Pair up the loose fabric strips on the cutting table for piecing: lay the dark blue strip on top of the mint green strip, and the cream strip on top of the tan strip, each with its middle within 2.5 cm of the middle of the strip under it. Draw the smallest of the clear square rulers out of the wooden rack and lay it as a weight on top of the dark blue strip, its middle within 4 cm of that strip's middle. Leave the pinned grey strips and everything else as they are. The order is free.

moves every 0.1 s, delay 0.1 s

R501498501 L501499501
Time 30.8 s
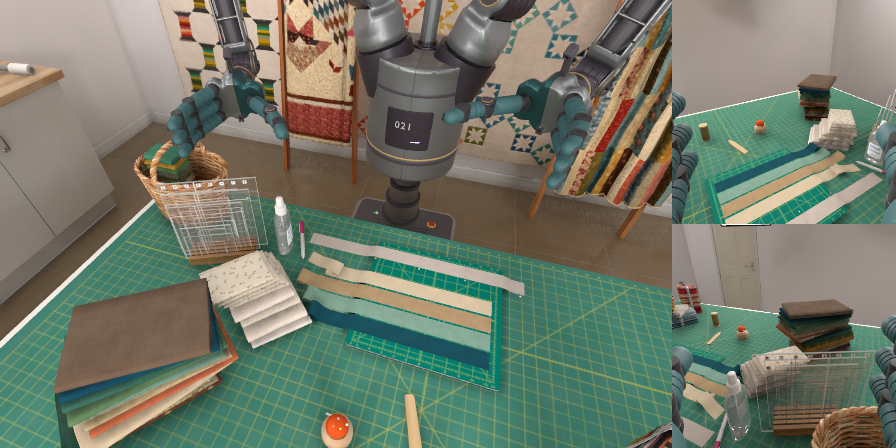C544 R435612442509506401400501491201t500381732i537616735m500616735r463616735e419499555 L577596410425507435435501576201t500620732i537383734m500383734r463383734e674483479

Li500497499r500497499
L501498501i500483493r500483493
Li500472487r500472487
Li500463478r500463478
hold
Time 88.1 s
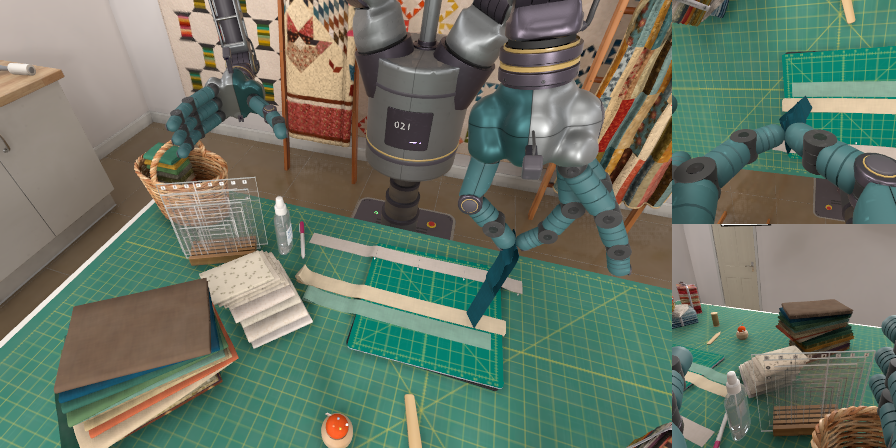C544 R434612443509506401400502491201t500381732i537616735m500616735r463616735e420498555 L564604350517597484408521534000t500516730i537375732m500489732r463375732e572481467

hold
hold
hold
hold
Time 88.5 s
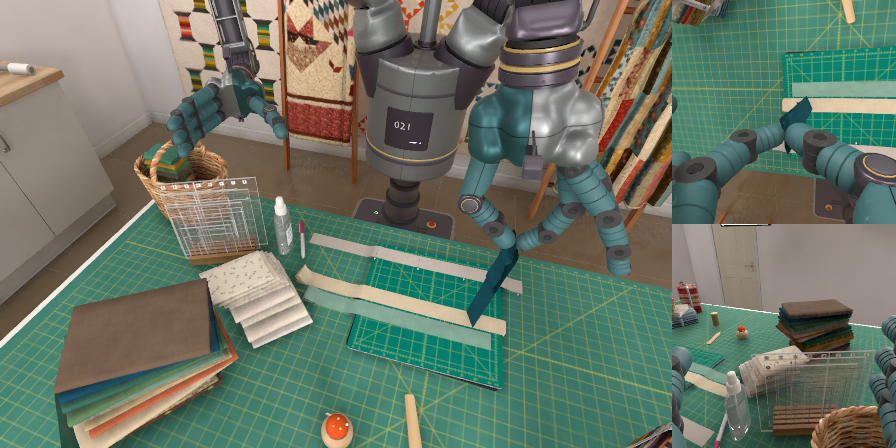C544 R434612443509506401400501491201t500381732i537616735m500616735r463616735e420498555 L564604350517597484408521534000t500516730i537375732m500489732r463375732e572481467

hold
hold
hold
hold
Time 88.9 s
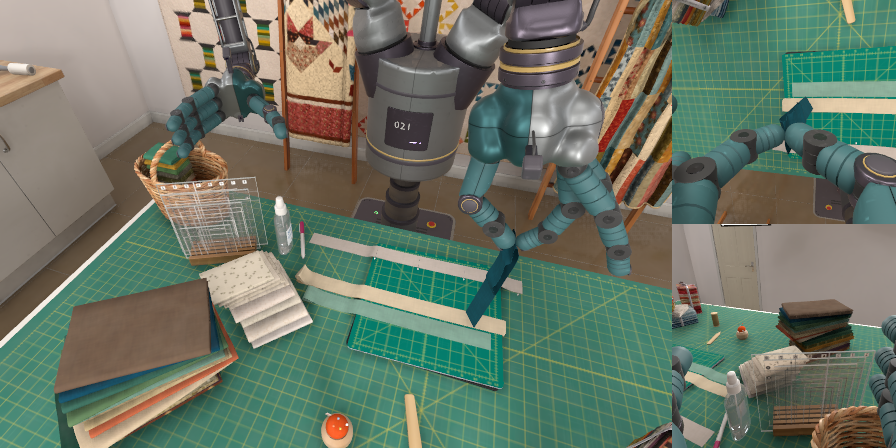C544 R434612443509506401400501491201t500381732i537616735m500616735r463616735e420498555 L564604350517597484408521534000t500516730i537375732m500489732r463375732e572481467

hold
hold
hold
L502498500
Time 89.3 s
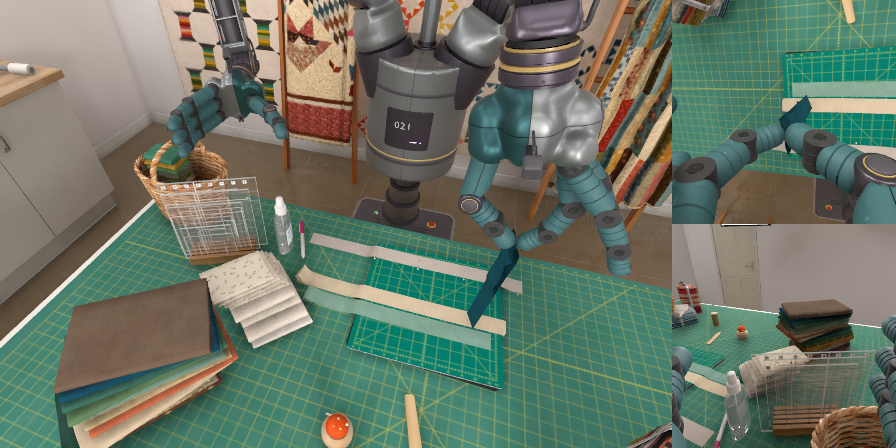C544 R434612443509506401400502491201t500381732i537616735m500616735r463616735e420498555 L564604350517597484408521534000t500516730i537375732m500489732r463375732e572481467

L501498499
L501499497
L501499495
L501499493
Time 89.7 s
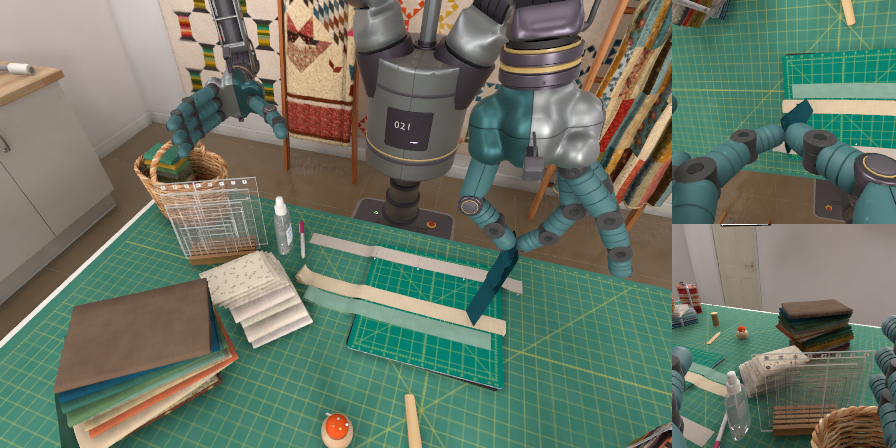C544 R434612443509506401400501491201t500381732i537616735m500616735r463616735e420498555 L564604348517597485408521534000t500516730i537375732m500489732r463375732e572482466

L501499492
L501499493
L500498492
L500498493
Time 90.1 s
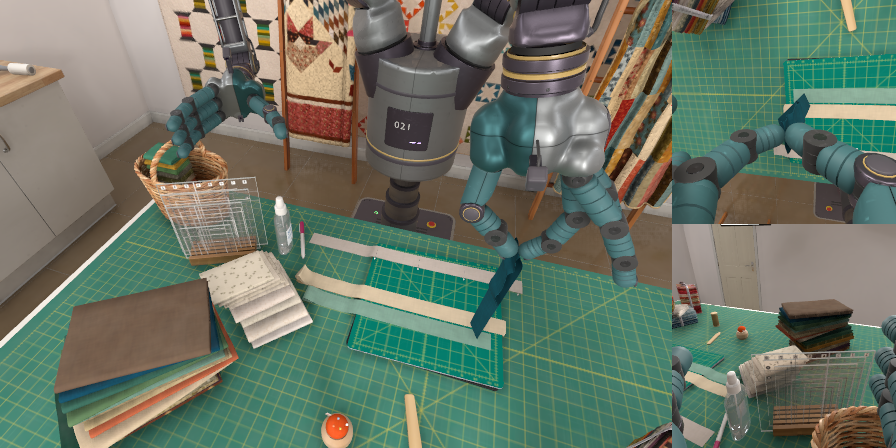C544 R434612442509506401400501491201t500381732i537616735m500616735r463616735e420498555 L564604344517597485408521534000t500516730i537375732m500489732r463375732e572485463

L500500494
L498503496
L495506498
L491509501
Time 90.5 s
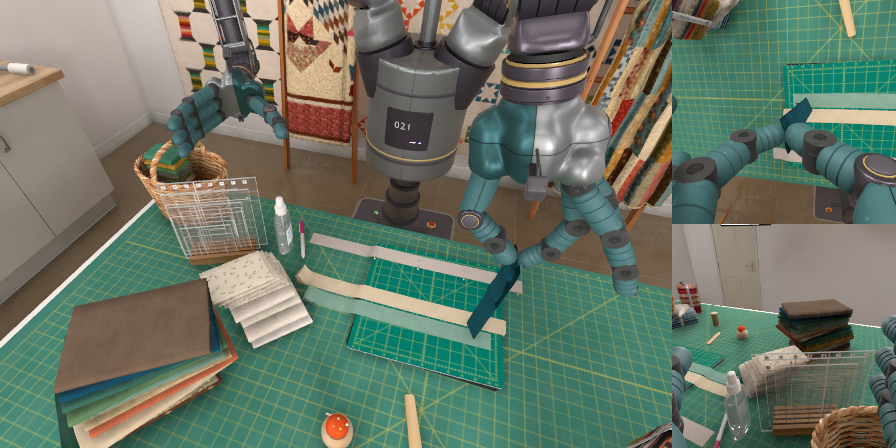C544 R435612443509507401400501491201t500381732i537616735m500616735r463616735e420498555 L562605342517597485408521534000t500516730i537375732m500489732r463375732e571488461

L488512504
L485515507
L482518509
L477522510
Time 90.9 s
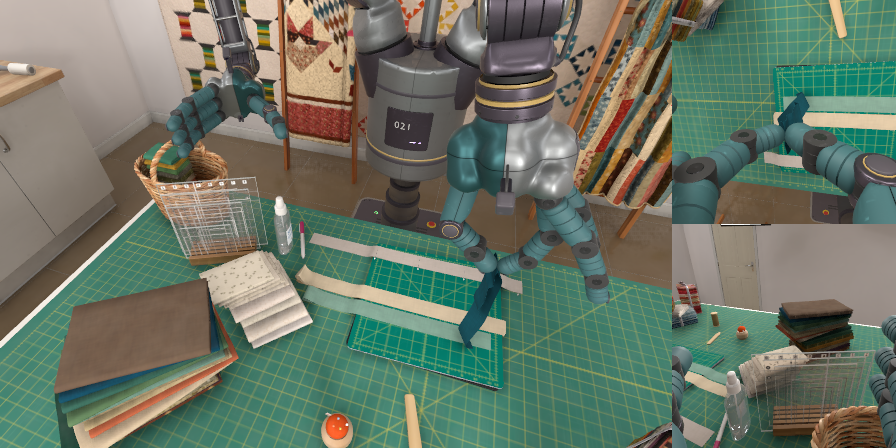C544 R434612443509506401400501491201t500381732i537616735m500616735r463616735e420498555 L555613344517597485408521534000t500516730i537375732m500489732r463375732e566491461

L473525512
L470529515
L468530516499501501500
L468530517
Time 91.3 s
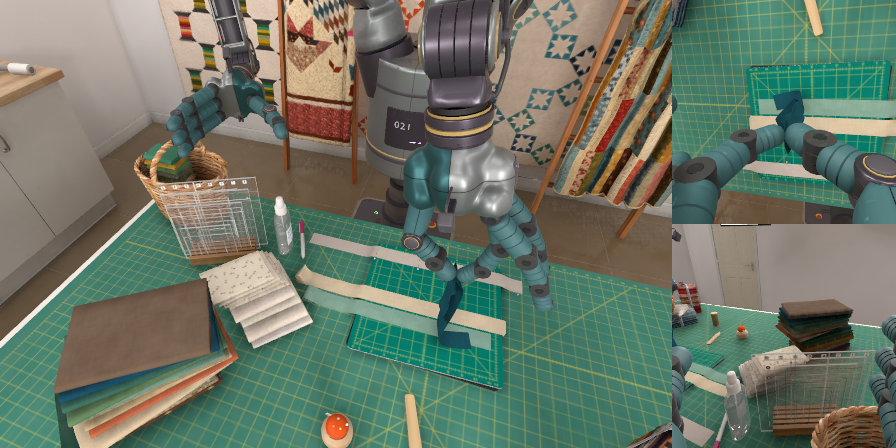C544 R434612442509507401400502491201t500381732i537616735m500616735r463616735e420498555 L541626350517597485408521534000t500516730i537375732m500489732r463375732e558495462

L468530516
L468530516
L468531516
L467530516
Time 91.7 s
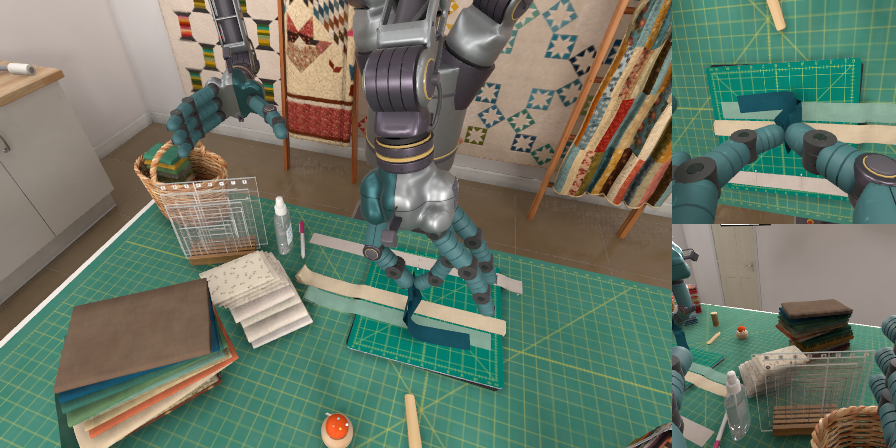C544 R434612443509507401400501491201t500381732i537616735m500616735r463616735e420498555 L527640357517597484408521534000t500516730i537375732m500489732r463375732e548502464

L467530516
L468530516
L468530515
L470528514
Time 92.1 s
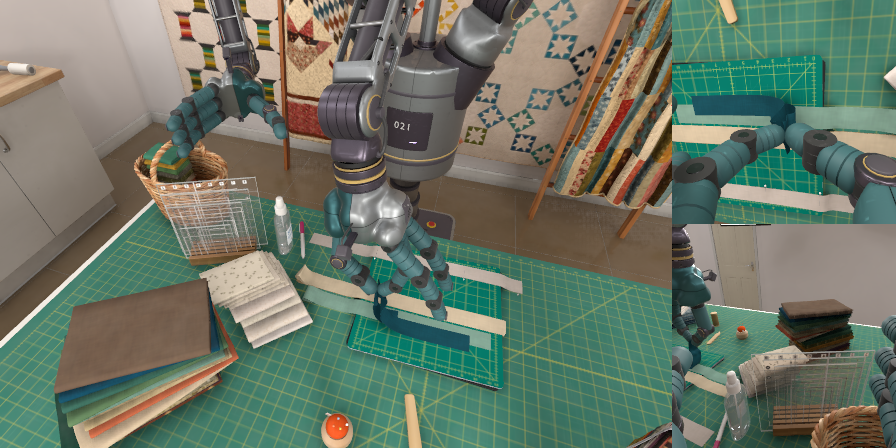C544 R434612443509507401400501491201t500381732i537616735m500616735r463616735e420498555 L512654363517597484408521534000t500516730i537375732m500489732r463375732e538512465

L473525514
L477521512
L481517510
L486514508
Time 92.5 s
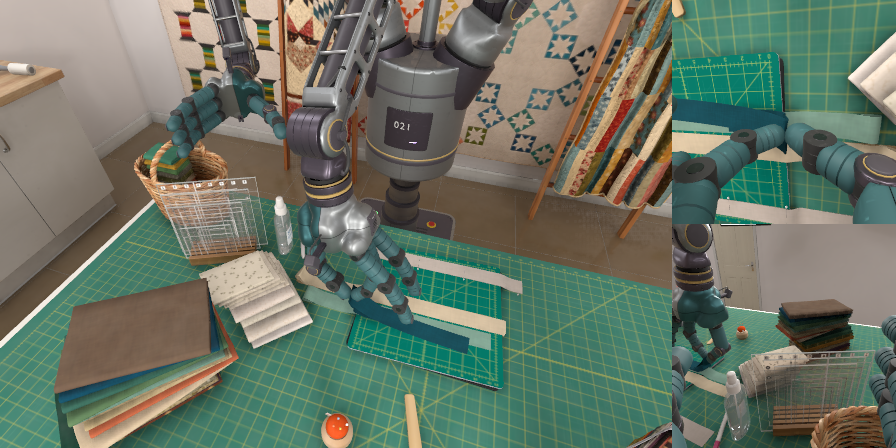C544 R434612443509507401400501491201t500381732i537616735m500616735r463616735e420498555 L502663368517597485408522534000t500516730i537375732m500489732r463375732e533519467

L489510507
L493506505
L496503503
hold
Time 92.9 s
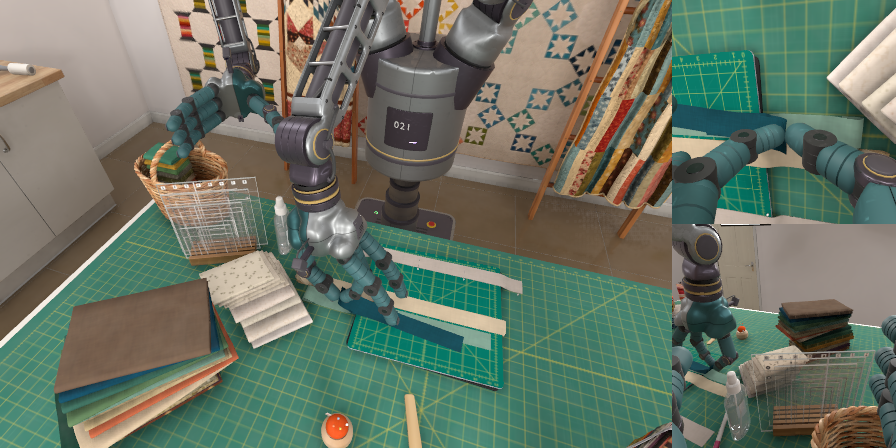C544 R434612443509506401400501491201t500381732i537616735m500616735r463616735e420498555 L497668370517597484408521534000t500516730i537375732m500489732r463375732e529523468

hold
hold
hold
Lm500507498
